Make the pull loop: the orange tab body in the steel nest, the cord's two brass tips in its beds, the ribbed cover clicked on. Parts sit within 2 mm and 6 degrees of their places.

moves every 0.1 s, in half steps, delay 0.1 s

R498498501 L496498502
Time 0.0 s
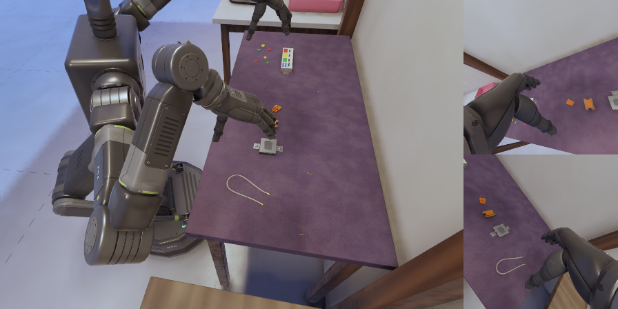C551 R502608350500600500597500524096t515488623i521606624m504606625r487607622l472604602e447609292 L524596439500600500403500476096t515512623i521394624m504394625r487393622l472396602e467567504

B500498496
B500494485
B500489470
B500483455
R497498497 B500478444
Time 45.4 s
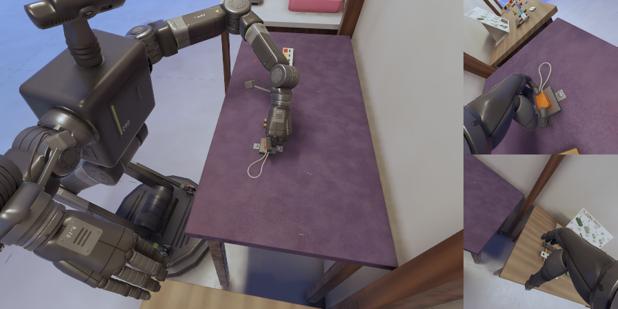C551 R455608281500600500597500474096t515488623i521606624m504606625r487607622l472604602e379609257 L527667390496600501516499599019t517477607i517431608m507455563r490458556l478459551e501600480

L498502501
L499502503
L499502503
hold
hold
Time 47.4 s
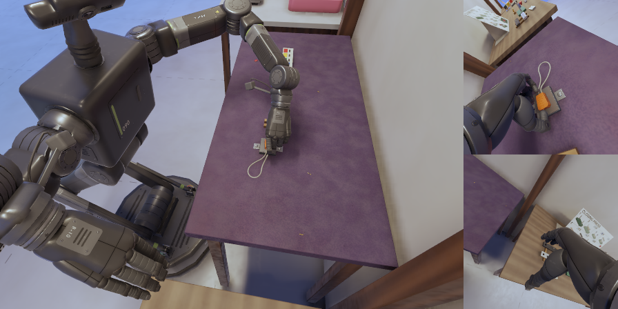C551 R455608281500600500597500474096t515488623i521606624m504606625r487607622l472604602e379609257 L527667391497600502516499599028t516483607i516423608m507457573r490460563l478460557e501600480

L501480526498500496500r500500502l500500502
L502490543498500496500r500500502
L504500547498500496500r500500502
L504508538498500496500
L502512523
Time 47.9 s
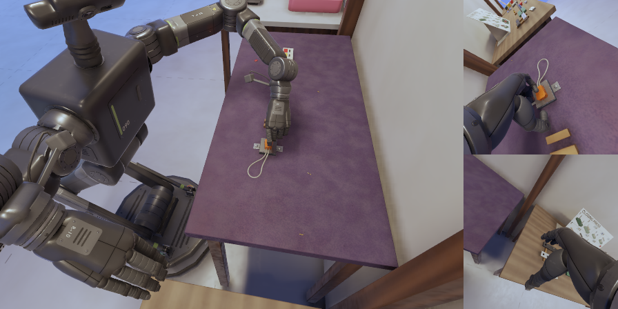C551 R455608281500600500597500474096t515488623i521606624m504606625r487607622l472604602e379609257 L528666399500600500516500599028t516483607i516423608m507457574r490460566l478460559e497601488

L501516511
L499518503
L499522503
L500526504e503504497
L501530506e503504497
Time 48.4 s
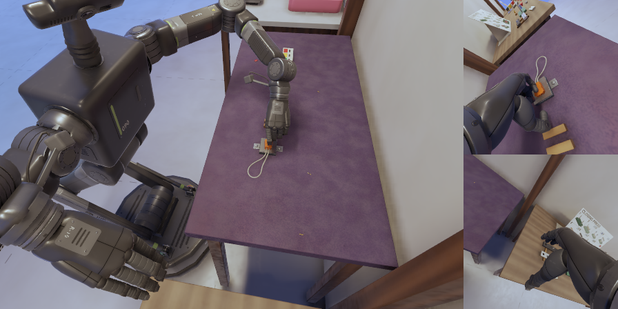C551 R455608281500600500597500474096t515488623i521606624m504606625r487607622l472604602e379609257 L528668399500600498515502599028t516483607i517424604m507457574r490460566l478460559e497602488

L499532507i499498504e503506497
Le503506497
Li499497506
Li498497507
Li498496508
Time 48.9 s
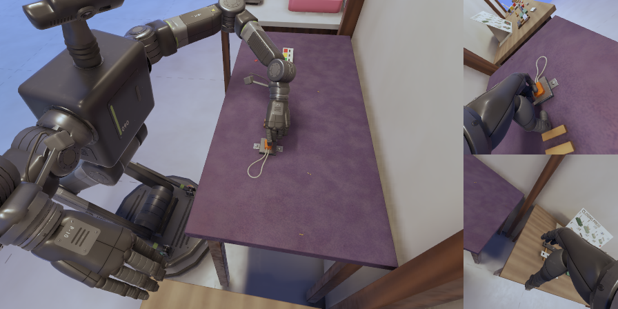C551 R455608281500600500597500474096t515488623i521606624m504606625r487607622l472604602e379609257 L528668399500600497515503599028t516483607i517424603m507457574r490460566l478460559e497602488

Li498495509
hold
L500528509i498494509
L500516509
L500498509i498493508
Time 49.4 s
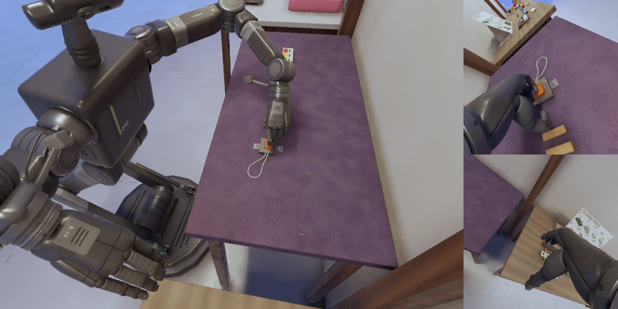C551 R454608281500600500597500474096t515488623i521606624m504606625r487607622l472604602e379609257 L528667399500600497515503599028t516483607i516425607m507457574r490460566l478460559e497602489

L501478506
L500456500
L498428490i500498500e498462496
L493414485i501503496e500458491
L493424485i501504495e500464491
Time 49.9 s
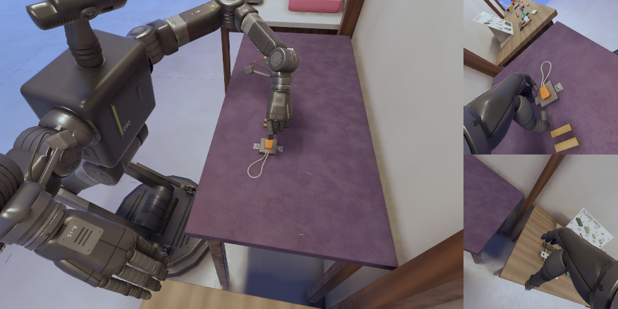C551 R455608281500600500597500474096t515488623i521606624m504606625r487607622l472604602e379609257 L527652398500600500515500599030t516483607i515421611m507457574r490460566l478460559e496596488

L495448489e499474494
L498474495e500486496
L500490500i500501499
hold
hold
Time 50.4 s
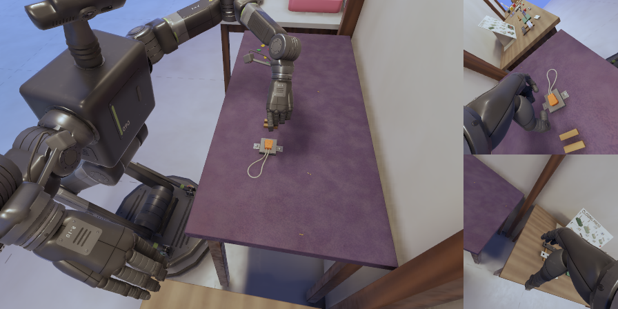C551 R455608281500600500597500474096t515488623i521606624m504606625r487607622l472604602e379609257 L527648397500600500515500599028t516483607i516423608m507457574r490460566l478460559e496592487

hold
hold
hold
hold
hold
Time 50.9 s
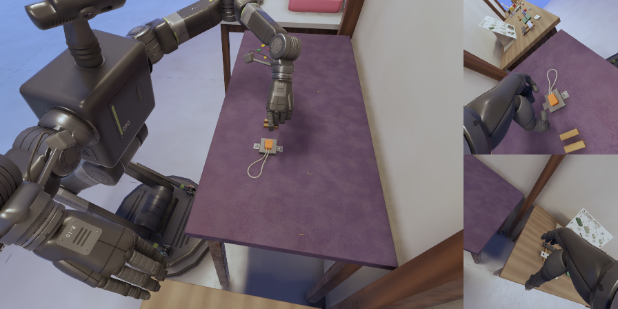C551 R455608281500600500597500474096t515488623i521606624m504606625r487607622l472604602e379609257 L527648397500600500515500599028t516483607i516423607m507457574r490460566l478460559e496592487

hold
hold
hold
hold
hold
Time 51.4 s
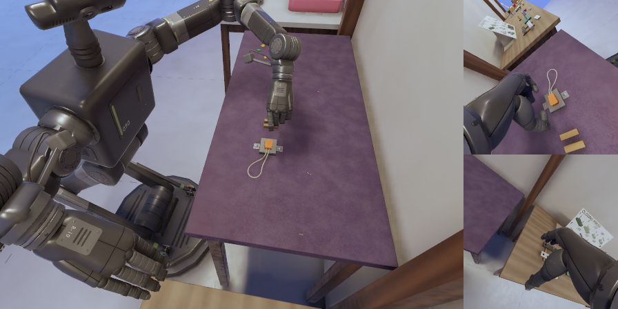C551 R455608281500600500597500474096t515488623i521606624m504606625r487607622l472604602e379609257 L527648397500600500515500599028t516483607i516423607m507457574r490460566l478460559e496592487

done
